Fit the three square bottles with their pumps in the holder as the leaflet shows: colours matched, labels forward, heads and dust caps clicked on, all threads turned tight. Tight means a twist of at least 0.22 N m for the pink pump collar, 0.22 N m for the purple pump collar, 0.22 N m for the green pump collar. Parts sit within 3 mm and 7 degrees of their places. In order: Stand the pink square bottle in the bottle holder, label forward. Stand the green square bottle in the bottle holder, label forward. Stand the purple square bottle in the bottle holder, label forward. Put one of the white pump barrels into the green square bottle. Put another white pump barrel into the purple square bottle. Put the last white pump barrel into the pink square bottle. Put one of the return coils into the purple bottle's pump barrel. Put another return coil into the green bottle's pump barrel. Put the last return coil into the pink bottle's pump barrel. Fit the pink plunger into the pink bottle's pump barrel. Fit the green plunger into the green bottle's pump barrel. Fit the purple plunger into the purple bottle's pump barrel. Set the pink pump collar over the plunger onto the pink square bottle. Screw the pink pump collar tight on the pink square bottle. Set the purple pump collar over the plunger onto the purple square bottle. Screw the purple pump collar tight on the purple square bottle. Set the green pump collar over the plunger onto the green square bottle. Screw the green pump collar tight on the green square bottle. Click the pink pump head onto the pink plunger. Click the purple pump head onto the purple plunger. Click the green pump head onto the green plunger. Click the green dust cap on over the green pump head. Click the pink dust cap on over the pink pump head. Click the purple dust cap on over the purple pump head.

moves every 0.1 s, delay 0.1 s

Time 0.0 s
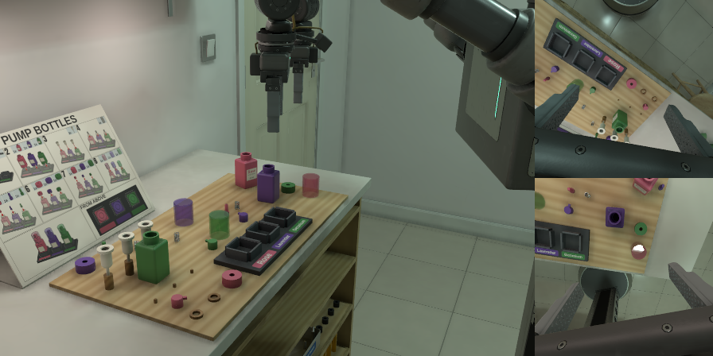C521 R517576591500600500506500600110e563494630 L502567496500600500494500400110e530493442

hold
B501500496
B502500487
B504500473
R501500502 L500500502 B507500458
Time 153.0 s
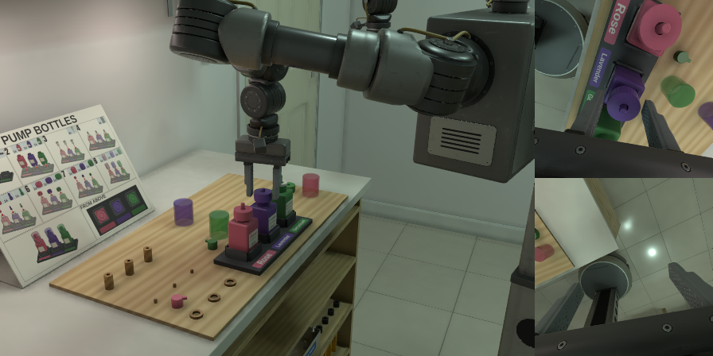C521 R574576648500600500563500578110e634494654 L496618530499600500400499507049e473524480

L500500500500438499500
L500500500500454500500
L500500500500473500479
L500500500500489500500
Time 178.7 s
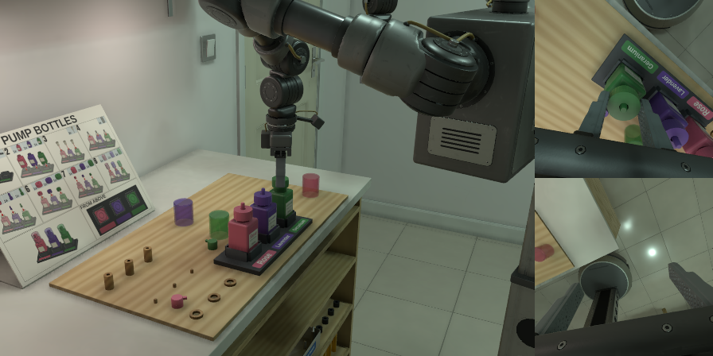C521 R574576648500600500563500578110e634494654 L506618551500600500478500402038e484510507

L500500500500527500511
L500500500500511500500
L500500500500504500500
hold
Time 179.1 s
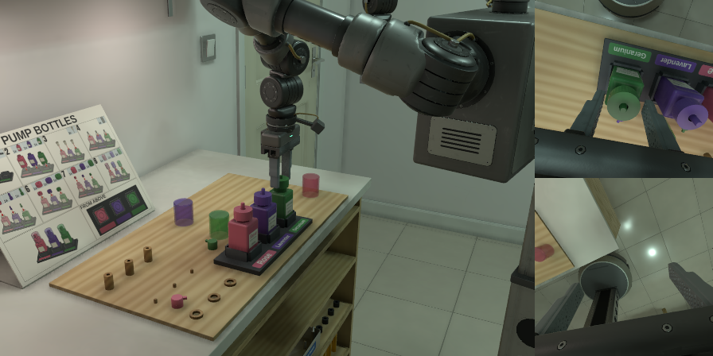C521 R574576648500600500563500578110e634494654 L506618551500600500455500411049e484510508

L500500500500496500500
L500500499500475500500
L500500499500453500500
L500501499500439500500e497506498
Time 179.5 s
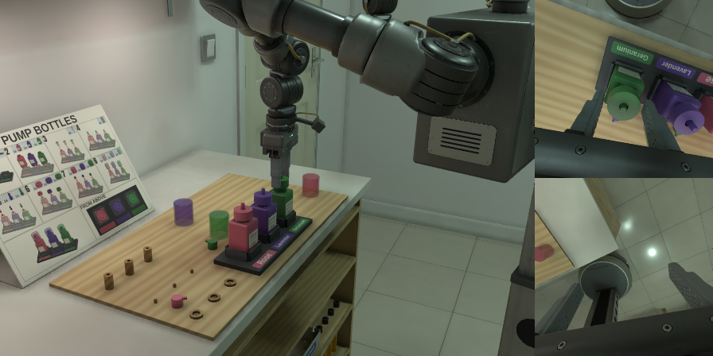C521 R574576648500600500563500578110e634494654 L506618551500600500483500402049e483511507

L500500500500435500500
L500500500500435500500
L500500500500435500500
L500500500500435500500e497506498
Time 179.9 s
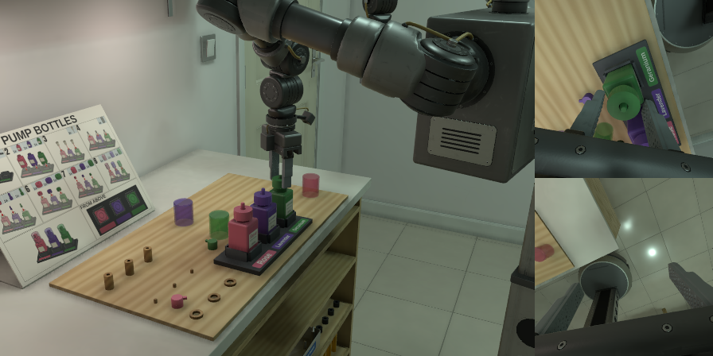C521 R574576648500600500563500578110e634494654 L506618551500600500564500423049e482514506

L500500500500435500500
L500500500500434500500
L500500500500434500500
L500500500500434500500e498507499
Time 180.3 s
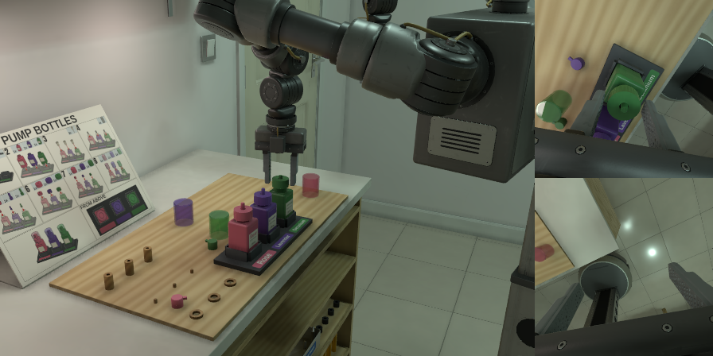C521 R574576648500600500563500578110e634494654 L506618551500600500600500499049e481517505

L500500500500434500500
L500500500500435500500
L500500500500435500500e497506497
L500500500500435500500
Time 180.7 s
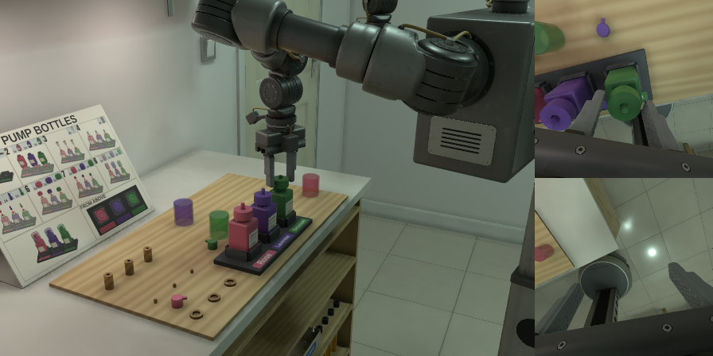C521 R574576648500600500563500578110e634494654 L506618551500600500564500577049e479519504

L500500500500435500500
L501500500499435500500e498504499
L500500500499435500500
L500500500499435500500
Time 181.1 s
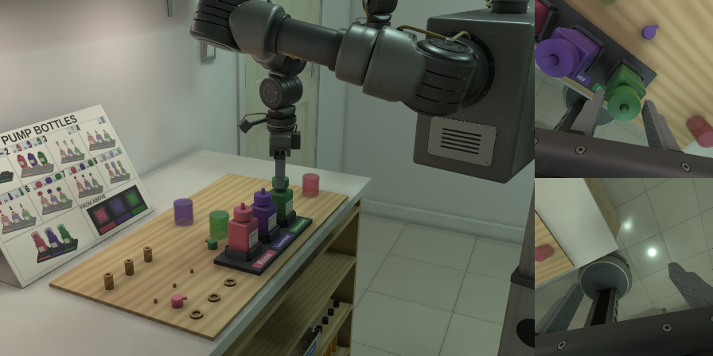C521 R574576648500600500563500578110e634494654 L506618551500600500483500599049e479521504

L500500500500435500500
L500500500500434500500e498505498
L500500499500435500500
L500500499500435500500
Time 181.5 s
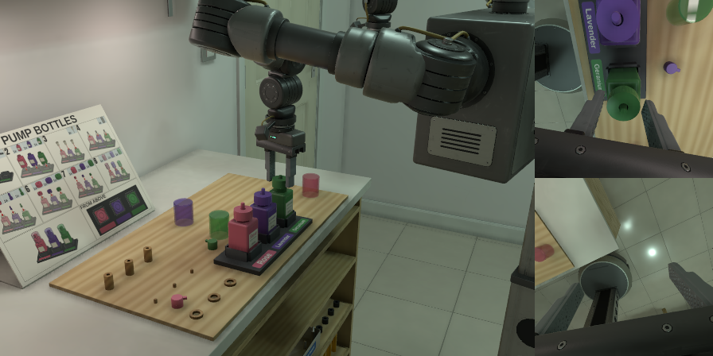C521 R574576648500600500563500578110e634494654 L506618551500600500413500550049e478524503

L501500500500435500500e501497501
L500500500500434500500e503493503
L500499500499437500500
L500500500500454500500
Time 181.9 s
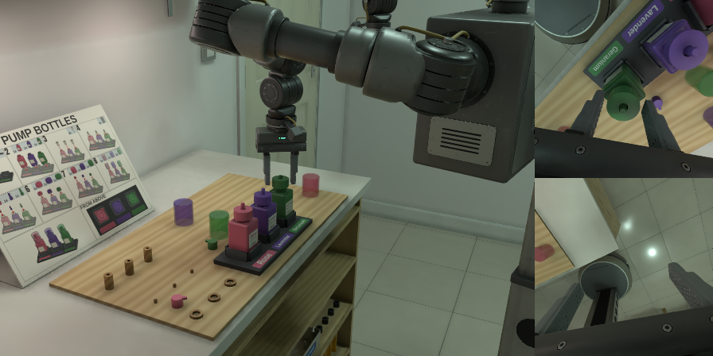C521 R574576648500600500563500578110e634494654 L506618551500600500405500467049e478523503

L500500500500473500479
L500500500500489500500
hold
hold
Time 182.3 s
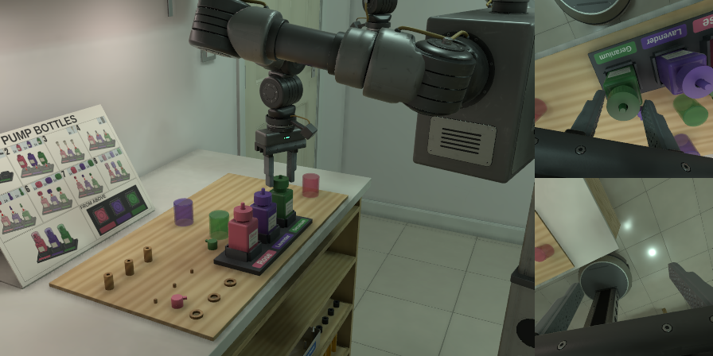C521 R574576648500600500563500578110e634494654 L506618551500600500417500445038e478524503

hold
hold
hold
hold
L500500499500524500500
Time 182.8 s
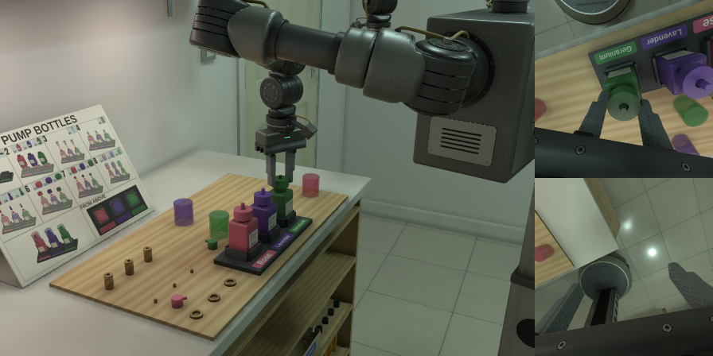C521 R574576648500600500563500578110e634494654 L506618551500600500416500445038e478524503

L500500500500549500500e500493499
L500500500500564500500
L500500500500565500500e502490501
L500500499500565500500
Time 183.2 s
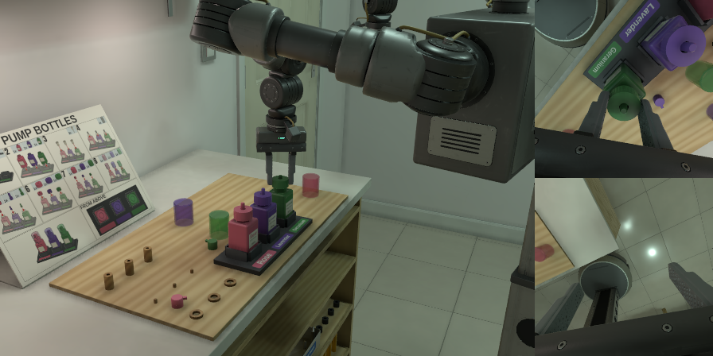C521 R574576648500600500563500578110e634494654 L506618551500600500401500515038e479522504

L500500499500565500500
L500500500500566500500e502494502
L500500500500565500500
L500500500500565500500
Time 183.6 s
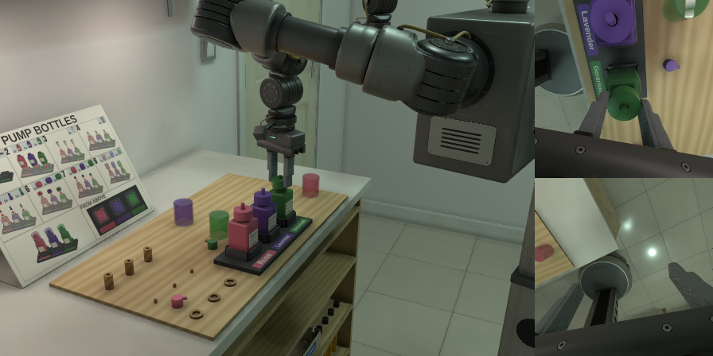C521 R574576648500600500563500578110e634493654 L506618551500600500448500585038e479519504

L500500499500565500500e503492502
L500500499500566500500
L500500499500566500500
L500500499500565500500e504493503
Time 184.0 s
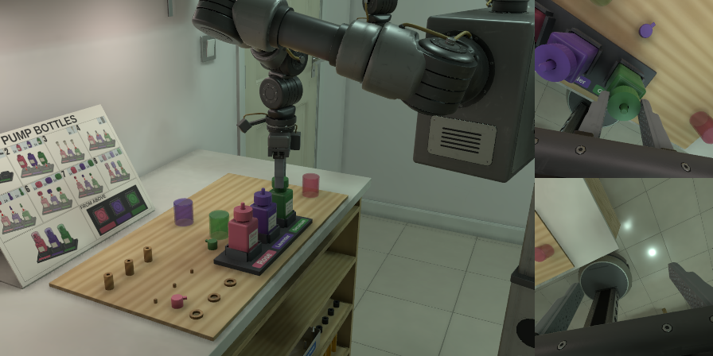C521 R574576648500600500563500578110e634494654 L506618551500600500531499595038e480517505

L500500499500566500500
L500500499500566500500
L500500500500564500500e504493504
L500500500500565500500
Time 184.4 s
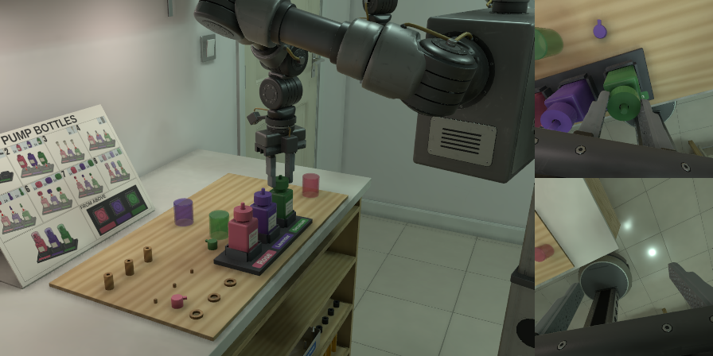C521 R574576648500600500563500578110e634494654 L506618551500600500593499537038e482514506

L500500500500565500500
L500500499500566500500e505492504
L500500500500566500500
L500500500500566500500e500502501
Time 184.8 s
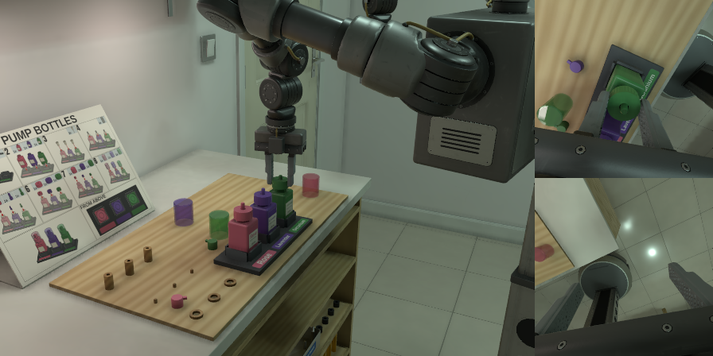C521 R574576648500600500563500578110e634494654 L506619551501600500588500452038e483511507

L500500500500565500500
L500500499501565500500
L500500499501564500500
L500500500500565500500
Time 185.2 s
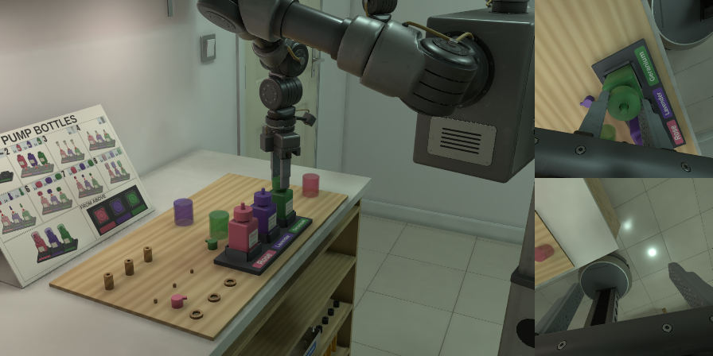C521 R574576648500600500563500578110e634494654 L506619551500600500520500402038e483512507

L500500500500562500500e505492504
L500500500500547500500
L500500500500527500511
L500500500500511500500
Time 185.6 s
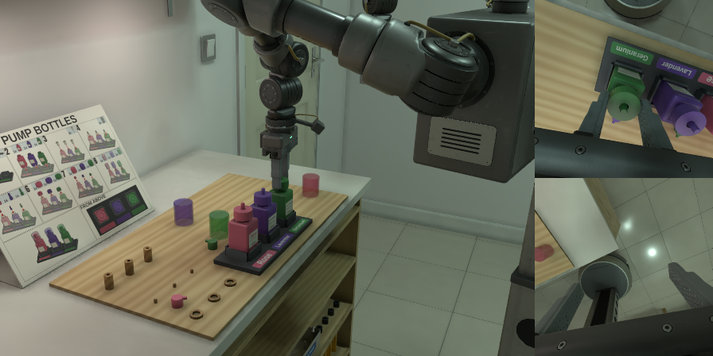C521 R574576648500600500563500578110e634494654 L506619551500600500458500409038e484510508

hold
hold
L500499500500496500500
L500499500500476500500
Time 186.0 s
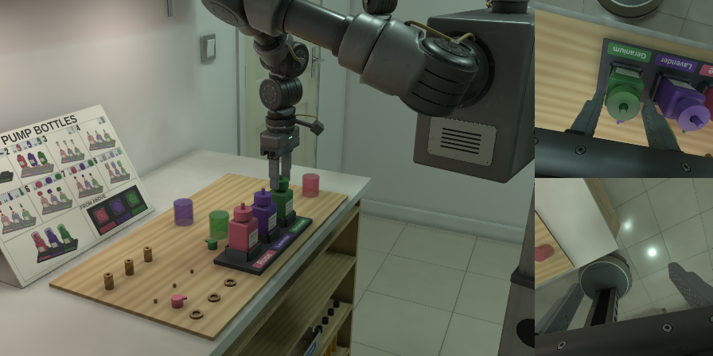C521 R574576648500600500563500578110e634494654 L506619551500600500456500410049e484510508

L500500500500453500500
L500500499500438500500
L500500499500435500500e497506498
L500500500500434500500
